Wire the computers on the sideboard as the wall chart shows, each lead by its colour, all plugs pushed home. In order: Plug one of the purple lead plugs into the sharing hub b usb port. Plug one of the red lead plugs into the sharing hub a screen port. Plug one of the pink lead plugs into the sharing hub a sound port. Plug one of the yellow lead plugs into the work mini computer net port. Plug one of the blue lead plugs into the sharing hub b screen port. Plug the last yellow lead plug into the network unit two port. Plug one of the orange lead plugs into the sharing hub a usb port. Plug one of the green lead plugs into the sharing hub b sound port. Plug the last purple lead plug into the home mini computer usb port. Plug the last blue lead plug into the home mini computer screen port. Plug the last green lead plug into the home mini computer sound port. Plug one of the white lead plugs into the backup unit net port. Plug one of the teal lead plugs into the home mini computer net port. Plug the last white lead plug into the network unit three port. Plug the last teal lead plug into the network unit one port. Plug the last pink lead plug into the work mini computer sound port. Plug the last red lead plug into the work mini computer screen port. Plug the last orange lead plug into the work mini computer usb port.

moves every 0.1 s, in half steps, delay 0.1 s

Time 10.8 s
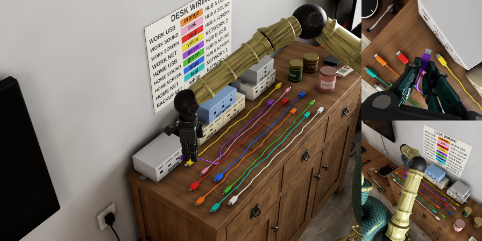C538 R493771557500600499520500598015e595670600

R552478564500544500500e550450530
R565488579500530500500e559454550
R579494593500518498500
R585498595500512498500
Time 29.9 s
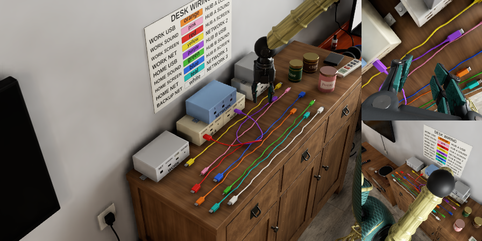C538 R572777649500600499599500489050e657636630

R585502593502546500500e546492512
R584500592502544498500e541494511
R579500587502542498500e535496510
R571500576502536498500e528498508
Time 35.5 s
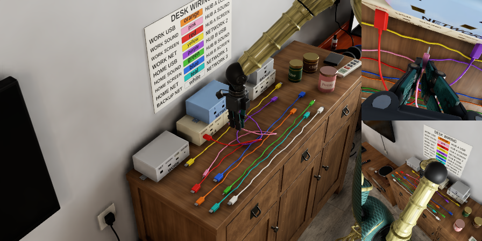C538 R538782607501600499565500576010e631648626

R478522513500500502500e480518504
R492510508
hold
hold
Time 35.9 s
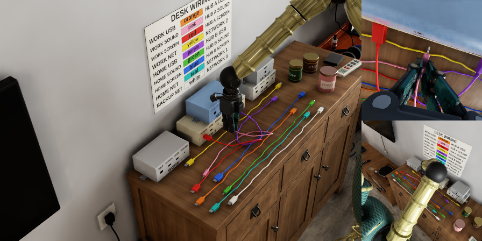C538 R533786609500600499564501576010e626653627

hold
R497502503500502500500
R493502504
R491502504
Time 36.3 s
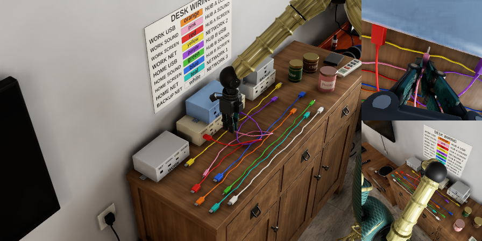C538 R533786610500600499565501576010e626653626

R491500506
R492500508
R490500509
R488500511
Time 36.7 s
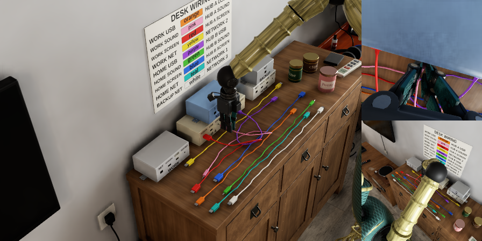C538 R531786611500600499565501576010e625654627

R487500513
R485500514
R485500514
R485500514
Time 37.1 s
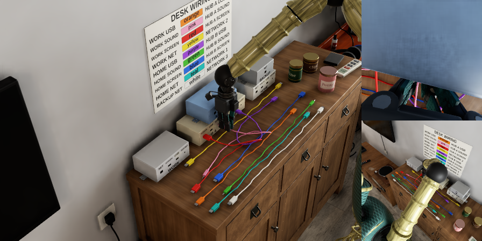C538 R529786613501600499565501576010e623656628

hold
hold
R497500503
R502500500502500502510
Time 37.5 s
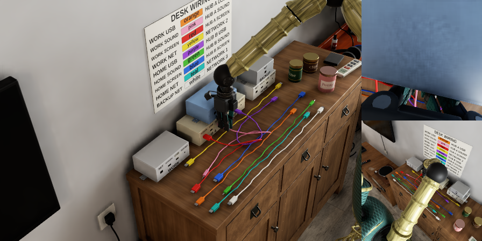C538 R528786613501600499565501576010e623656628

R504500499
hold
hold
R500498498
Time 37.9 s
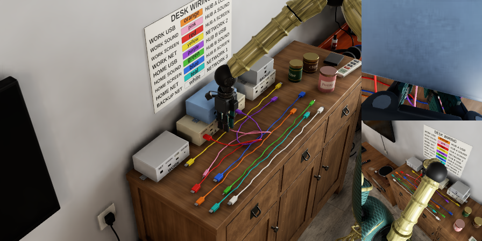C538 R529786613500600500565500576020e623655627

R500492498
R503480495
R509468486498496500500e519488504
R513460475498490498500e521484503
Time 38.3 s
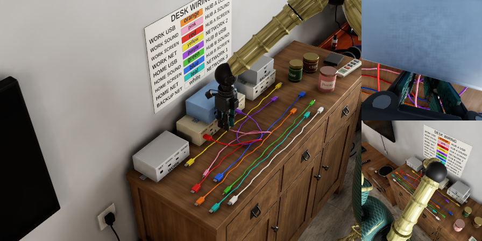C538 R529783612500600499565500576020e624654627

R502464463500476498500e510490500
R485474450500460500500e494504501
R463488445500444500500e477524505
R446494445500434500500e461538507
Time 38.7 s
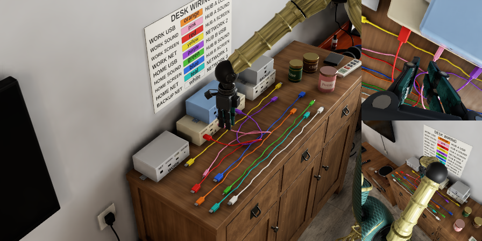C538 R528776603500600499545501589020e627652627

R440498444500430500500e454546504
R438498444500430500530e451550503
R435498447500430500500e449554499
R433498450500430502500e448554495
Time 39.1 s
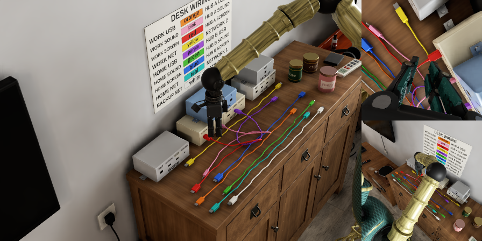C538 R515775591501600499494501600034e617662628

R435498447498428502500
R437496449498430500500
R442498452500436500500
R447500457500442502500
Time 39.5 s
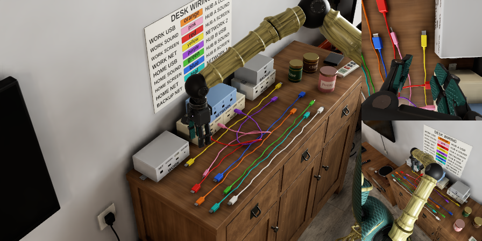C538 R501774581501600499444502583050e605674626

R461498466500456502500e470534486
R477498479500474502500
R490500492500488502500
hold
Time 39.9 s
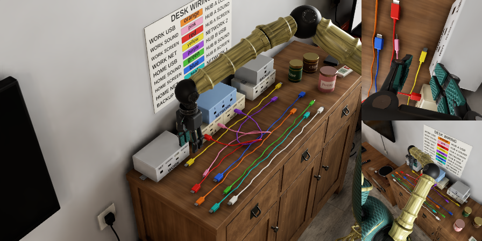C538 R493774574501600499423501564050e598681622

hold
hold
R502514502500500502471
R505532503503502503500
R508552506506504507500
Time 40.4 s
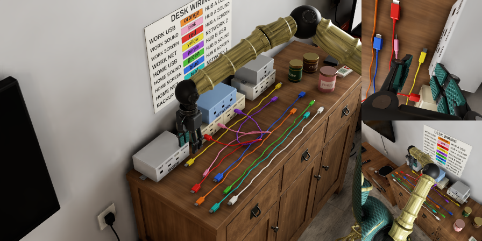C538 R493775574500600499423500563050e598681622

R508564506506504509500e498506502
R507560505506502507500e495512503
R505546503503500505500
R502530502
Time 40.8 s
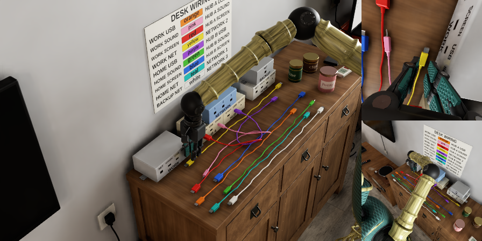C538 R495788576495600504424494565021e597683622

R502520500
hold
R500502500
R500500500500500500479
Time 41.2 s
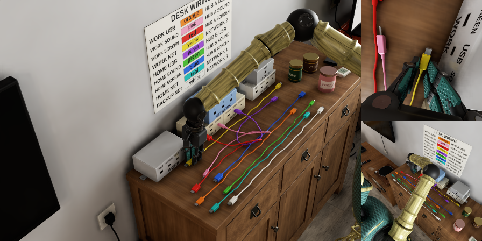C538 R495793576494600504424493565021e596684622

hold
hold
hold
hold
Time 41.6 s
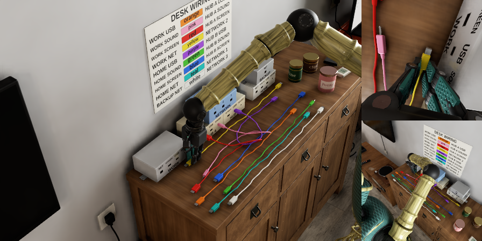C538 R495793576494600504424493565014e596684622

hold
R502488498
R503476495500502500500
R503464487500512500500
R499458478500524498500
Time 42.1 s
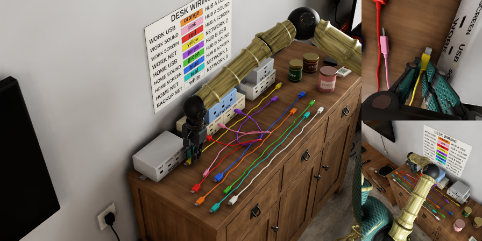C538 R495789575494600504425493566014e597683622

R490462465500540498500e493478459
R483474453498556498500e484486446
R479484445498568498500e477490434
R477490444496574499500
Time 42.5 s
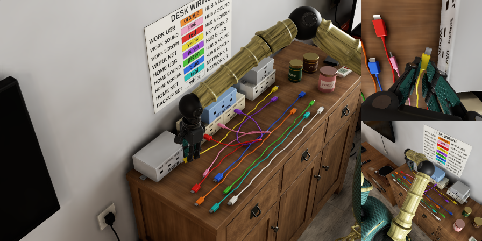C538 R493782567497600505452494588014e595678613

R476492442496576499500
R476492442496578501500
R476494440496578501500e479512453
R475494442494576501500e475538491
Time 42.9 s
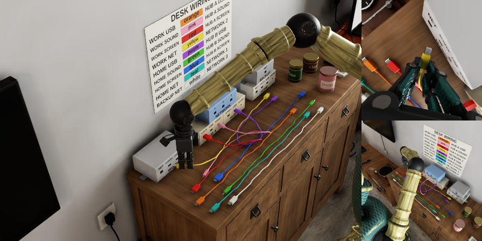C538 R488781554500600503509497600014e590676597

R474500450495570503500e474552510
R475504461497564503500e474556510
R474512475498548502500e477546499
R472520492498532502500e479542499
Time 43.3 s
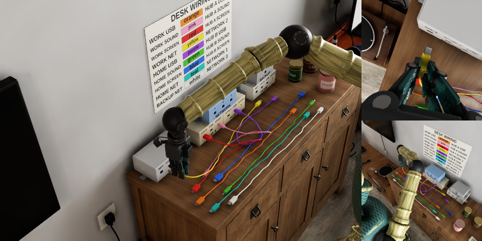C538 R482781544500600500556500583014e585686596

R476522503498516500500e485538506
R486516509e490530510
R494508508
hold
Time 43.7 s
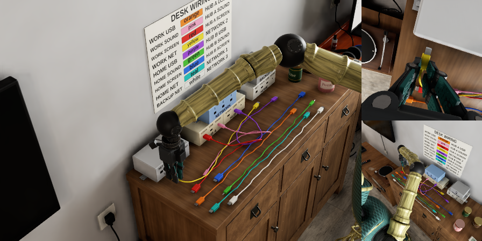C538 R477785545500600499564500576014e581694597

hold
hold
R494502499500502500500
R486502501
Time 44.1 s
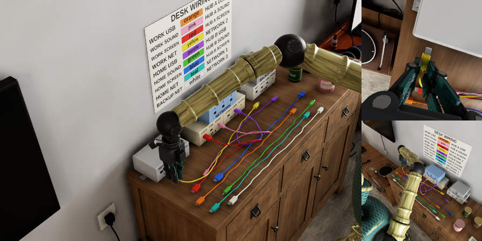C538 R477785545500600500564500577014e581695597

R486502503e494518499
R489502507e494522510
R490500510e494520510
R490500510e496520511
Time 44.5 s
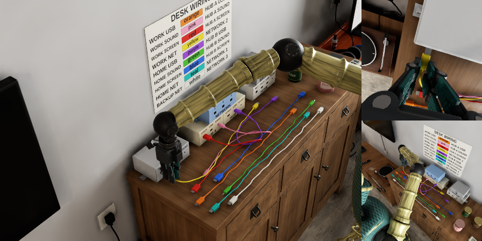C538 R474785546500600500565500576014e580699597

R490500509
R484500512
R479500517
R476502520
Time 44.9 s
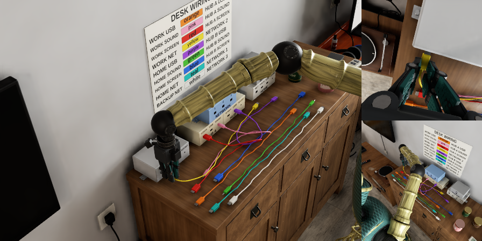C538 R474785547502600499565500576014e579702597

hold
hold
hold
R497502505
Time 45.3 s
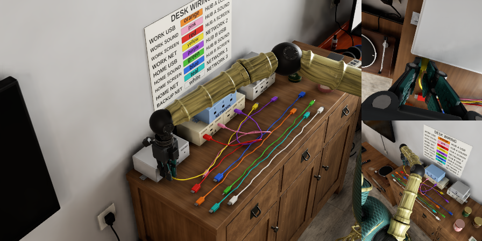C538 R472785548501600499565500576014e578703597

R500502502500500502510
R500502500
R500502500
hold
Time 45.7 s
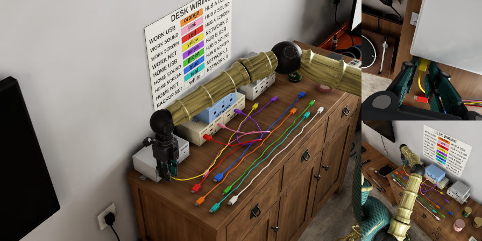C538 R472785549500600499565501576024e579702598

R502498500
R502490498
R505480495
R518468488500496498500
R531460483500490498500e516470515
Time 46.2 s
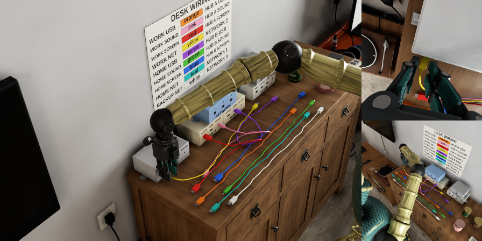C538 R472783548500600499565501576024e579701597

R546464485500476500500e521466530
R557476489500460500500e528466543
R564488500500444498500e528476553
R565498508500434498500e528486561
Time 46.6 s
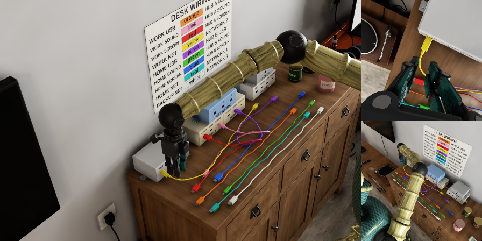C538 R481776545500600500550500586024e584693603

R566504512498428498500e529492563
R565504514500426498526e529498563
R565504514500428498500e526506562
R564506512500428498500e528506559
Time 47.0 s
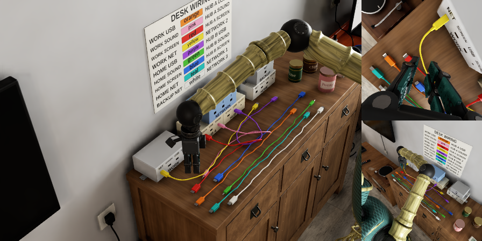C538 R496776547500600499500501600024e590690617

R565506514500428498500e529506557
R565504514500428500500e529508555
R560502513500432500500e526510551
R554502510500440498500e522510542
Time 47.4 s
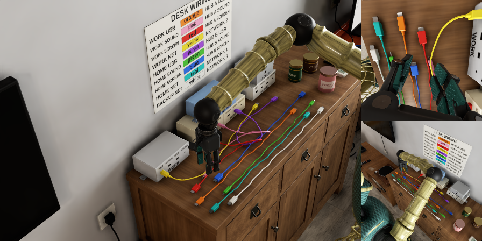C538 R510777550499600499448500585050e597692629

R539504508500458498500e515510529
R523502503500474498500e508508517
R511500502500486498500e504504507
Re500502502
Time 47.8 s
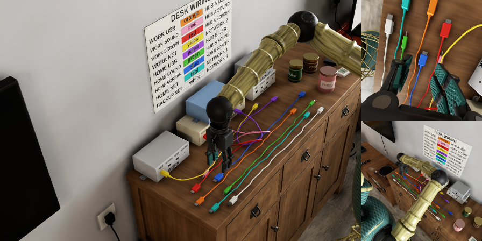C538 R519778552500600499422501563050e601693636

hold
hold
R505520503502502500488
R508540508502504500500e497516507
